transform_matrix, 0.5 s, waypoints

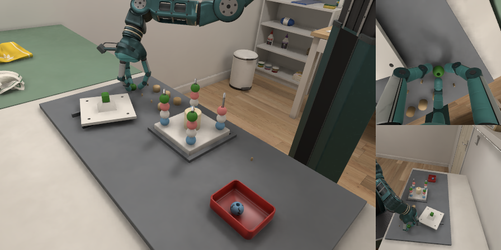R 606 17 36, 0 0 -100, -47 -88 0, 29, tips 0 -23 153, 20 11 153, -20 12 153. Base. Camera 425 835 429, -1 -83 -56, -100 -2 5
matrix: 0.884 -0.468 0.001 0.606 -0.468 -0.884 0.001 0.017 0.000 -0.001 -1.000 0.036; gripper: 0.029; thumb: 0.000 -0.023 0.153; index: 0.020 0.011 0.153; middle: -0.020 0.012 0.153
base: 0.000 0.000 0.000

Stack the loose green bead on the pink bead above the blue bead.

matrix: 0.884 -0.468 0.003 0.607 -0.468 -0.884 0.001 0.017 0.002 -0.002 -1.000 0.032; gripper: 0.005; thumb: 0.000 -0.011 0.148; index: 0.005 0.003 0.145; middle: -0.005 0.003 0.146
